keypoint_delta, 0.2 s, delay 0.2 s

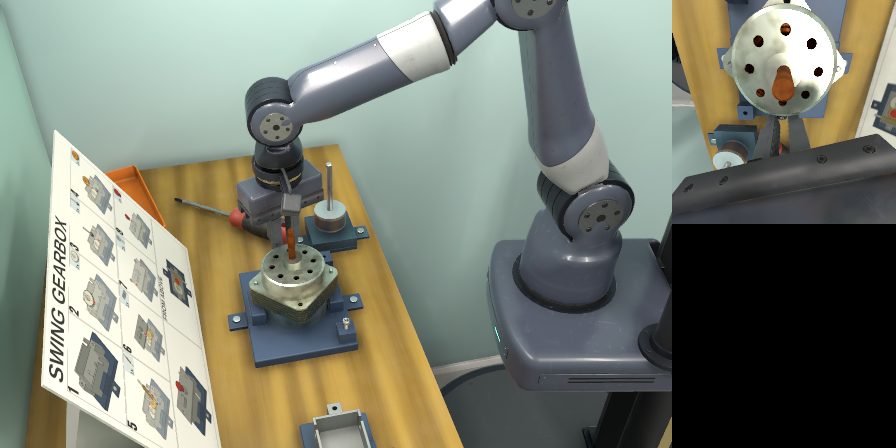R -83 708 817, 1 100 0, -85 1 -52, 14. Base. Camera 791, -1 63 77, 100 1 0

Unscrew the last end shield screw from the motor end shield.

R504499501504500477495500524 B500500500
